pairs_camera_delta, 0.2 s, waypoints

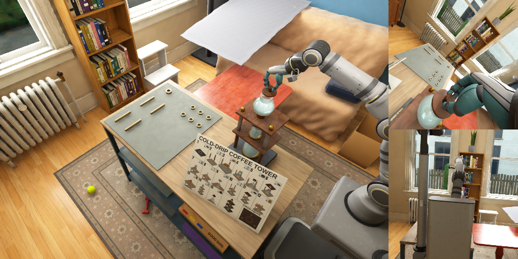R 300 -166 895, 0 66 75, -64 -58 51, 15, tips 14 25 105, 18 52 106, 4 52 105. Base. Camera 1063, -1 -66 -75

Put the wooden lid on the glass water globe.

position x=+4 y=-9 z=+29 rotation rx=+0.2 ry=+0.9 rz=+1.0 grip=-14 thumb thumb_x=+1 thumb_y=+13 thumb_z=-4 index index_x=-1 index_y=-9 index_z=-3 middle middle_x=-1 middle_y=-3 middle_z=-1 | base forward=+0 left=-1 turn_left=+0.0
